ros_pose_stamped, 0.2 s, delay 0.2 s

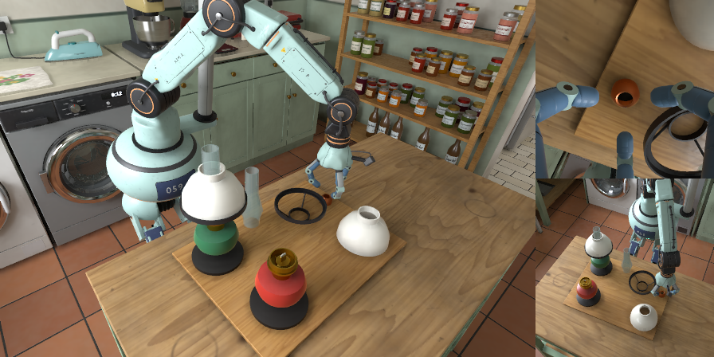R 463 276 61, 0 1 -100, 1 -100 -1, 55, tips 0 -36 137, 31 18 137, -31 18 137. Base. Camera 931 -365 633, -62 53 -58, 63 77 4
pose: {position: {x: 0.4634, y: 0.2761, z: 0.0606}, orientation: {x: -1.000, y: -0.006, z: -0.001, w: 0.007}}
gripper: {position: 0.0554}
thumb: {thumb_x: 0.0000, thumb_y: -0.0357, thumb_z: 0.1370}
index: {index_x: 0.0309, index_y: 0.0179, index_z: 0.1369}
middle: {middle_x: -0.0308, middle_y: 0.0179, middle_z: 0.1368}
base: {forward: 0.0000, left: 0.0000, turn_left: 0.000}

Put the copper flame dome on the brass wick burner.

pose: {position: {x: 0.4616, y: 0.2740, z: 0.0450}, orientation: {x: -1.000, y: -0.005, z: -0.001, w: 0.008}}
gripper: {position: 0.0465}
thumb: {thumb_x: 0.0000, thumb_y: -0.0309, thumb_z: 0.1343}
index: {index_x: 0.0270, index_y: 0.0150, index_z: 0.1345}
middle: {middle_x: -0.0269, middle_y: 0.0150, middle_z: 0.1343}
